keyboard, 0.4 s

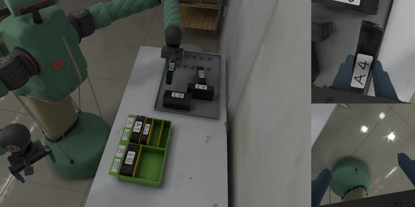R -427 870 444, 0 100 0, -75 0 -66, 110. L 91 911 1067, -1 100 0, -97 -1 23, 31. Camera 1104, 1 75 66, 100 -1 0

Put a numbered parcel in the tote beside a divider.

L> a11 s97 x10
